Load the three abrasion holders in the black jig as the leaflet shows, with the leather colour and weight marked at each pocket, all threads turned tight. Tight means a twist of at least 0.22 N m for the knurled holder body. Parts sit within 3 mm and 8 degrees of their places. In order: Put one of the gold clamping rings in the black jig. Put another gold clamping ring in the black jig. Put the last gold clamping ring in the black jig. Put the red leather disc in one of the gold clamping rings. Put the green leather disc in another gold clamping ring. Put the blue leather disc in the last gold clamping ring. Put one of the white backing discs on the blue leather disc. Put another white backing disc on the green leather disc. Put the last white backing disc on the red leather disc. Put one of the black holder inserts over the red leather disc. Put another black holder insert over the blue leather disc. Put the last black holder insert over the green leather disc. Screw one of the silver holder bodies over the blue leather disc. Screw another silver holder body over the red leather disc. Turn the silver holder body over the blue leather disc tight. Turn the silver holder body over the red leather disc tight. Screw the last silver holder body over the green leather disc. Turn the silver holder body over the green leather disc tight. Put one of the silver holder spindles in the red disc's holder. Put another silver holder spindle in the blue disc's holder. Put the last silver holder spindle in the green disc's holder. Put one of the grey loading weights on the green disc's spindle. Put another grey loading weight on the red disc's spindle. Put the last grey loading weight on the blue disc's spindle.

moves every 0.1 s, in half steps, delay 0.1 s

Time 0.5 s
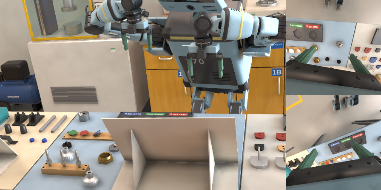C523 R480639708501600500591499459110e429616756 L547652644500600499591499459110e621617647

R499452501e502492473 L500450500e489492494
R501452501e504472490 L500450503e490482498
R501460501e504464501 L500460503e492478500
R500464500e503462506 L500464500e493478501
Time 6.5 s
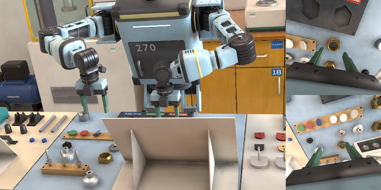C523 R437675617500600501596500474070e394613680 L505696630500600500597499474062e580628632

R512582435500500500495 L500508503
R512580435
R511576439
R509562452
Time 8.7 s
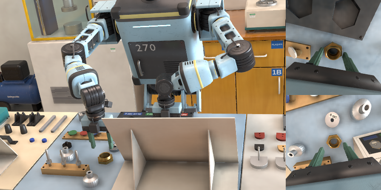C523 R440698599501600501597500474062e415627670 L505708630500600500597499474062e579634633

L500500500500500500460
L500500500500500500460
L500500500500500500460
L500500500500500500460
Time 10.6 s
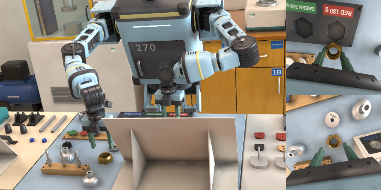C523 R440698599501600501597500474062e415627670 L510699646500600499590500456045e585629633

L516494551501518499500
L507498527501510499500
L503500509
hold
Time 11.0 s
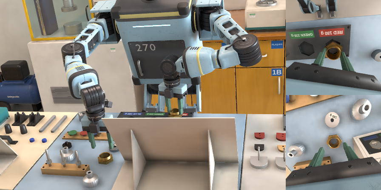C523 R440698599501600501597500474062e415627670 L513698655501600499584499446045e585629633

hold
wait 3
R501514499 L497514500
R501528499 L496530499
R503540500 L497532500501498499500
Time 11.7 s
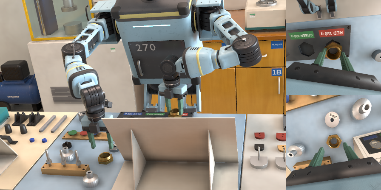C523 R440700598501600501597500474062e416628670 L513700655501600500584499446045e585631633

R501542499499502501500 L499524499
R503536500 L499520499
R500526500 L500516500
R500514500 L500510500
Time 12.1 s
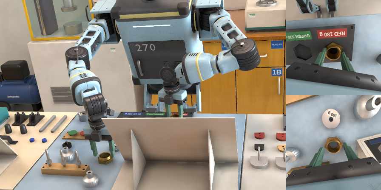C523 R440708598500600500596500473062e419633669 L512706655501600500585499447045e584634634

hold
hold
R500502500500500500460
R500500500500500500460
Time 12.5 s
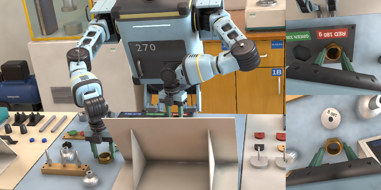C523 R440709598500600500596500473057e419633669 L512706655501600500585499447045e584634634

R500500500500500500460
R500500500500500500460
R500500500500500500490
R500500500500500500490
R500500500500500500490
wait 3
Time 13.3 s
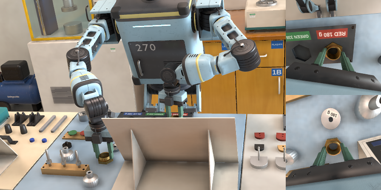C523 R440709599500600500596500473045e419633670 L512706655501600500585499447045e584634634

hold
R500478503 L500502500500500500513
R503458509 L499500499
R507450530500506500500 L497486491
R516458557500510500500 L497468486
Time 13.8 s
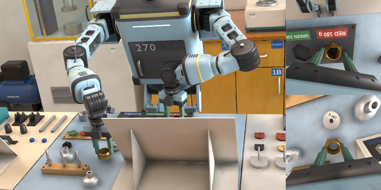C523 R441703601500600500596500471045e413629671 L512705654501600500585499447058e584634634

R522468579500514500500 L491464459500498500500
R527482594501516499500 L481468426500496500500
R529492601503518500500e443482530 L477478405500494500500
R530498605503520500500e453486529 L474488396499494501503
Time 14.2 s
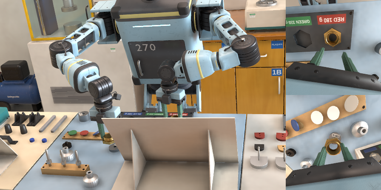C523 R447698621500600500592500461045e398624678 L509698640501600500586499449058e583629633

R531500606501520501500e460494528 L473494392499494501500
R530502605500518500500e466498525 L472494391499494501500
R530504605501518499500e473502521 L476498392499494501500
R530500605503518500500e479502518 L474498394499494501500
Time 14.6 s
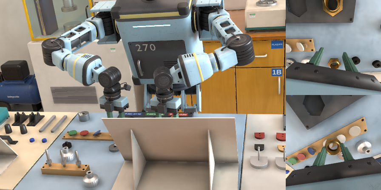C523 R454698643500600500585500448045e390623683 L503697616500600500588500453061e577627631

R530500605501518501500e486506514 L478498409
R530502602500518500500e490510510 L484498432499496499500
R526502587501516499500e494510506 L491500462
R518500564501512499500 L496500487
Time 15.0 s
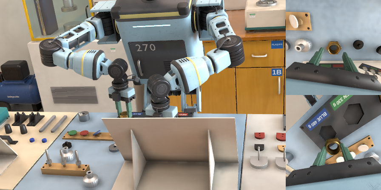C523 R460698665500600500578500437045e388625686 L499697601501600501590500456061e568627630

R511498537500508500500 L500500497499500501500
R504500516
hold
hold
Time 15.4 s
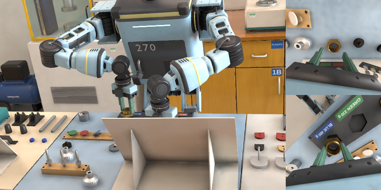C523 R462698670500600500575500434045e388626686 L499696601500600500590500456061e569627630

hold
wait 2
R503516500501500499500 L501514501
R503530500 L501528501
R501532501501500499500 L503538500
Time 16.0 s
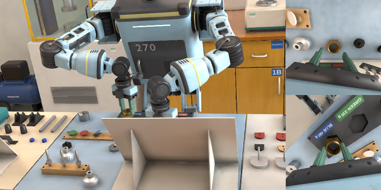C523 R462702670500600501576500434045e388628686 L499700601500600500590500456061e568629631

R501526501 L501540499
R501522501 L501536501
R500518500 L501528501
R500510500 L500514500
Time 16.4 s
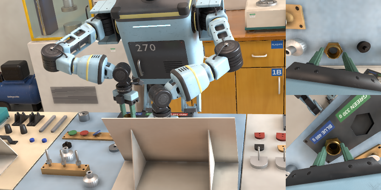C523 R462707670501600501576500434045e389631686 L499707601500600500590500456061e568633631

hold
hold
L500500500500500500460
L500500500500500500460
L500500500500500500460
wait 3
